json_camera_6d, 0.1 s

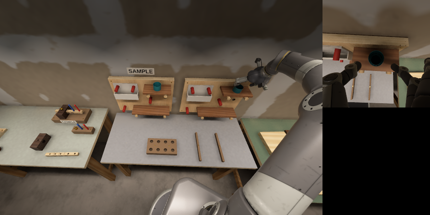R 549 -153 821, 2 17 98, 100 3 -2, 83, tips 0 -54 175, 30 124 157, 0 52 178, -30 124 157. Base. Head 28 50. Camera 1045, 0 -64 -77
{"arm": {"position": [0.549, -0.153, 0.821], "rotation": [0.032, -0.984, 0.173, 0.999, 0.029, -0.023], "gripper": 0.083, "thumb": [0.000, -0.054, 0.175], "index": [0.030, 0.124, 0.157], "middle": [0.000, 0.052, 0.178], "ring": [-0.030, 0.124, 0.157]}, "base": [0.000, 0.000, 0.000], "head": [0.488, 0.874]}

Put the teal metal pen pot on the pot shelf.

{"arm": {"position": [0.548, -0.145, 0.778], "rotation": [0.032, -0.984, 0.176, 0.999, 0.029, -0.019], "gripper": 0.083, "thumb": [0.000, -0.054, 0.175], "index": [0.030, 0.125, 0.157], "middle": [0.000, 0.052, 0.178], "ring": [-0.030, 0.124, 0.158]}, "base": [0.000, 0.000, 0.000], "head": [0.488, 0.874]}
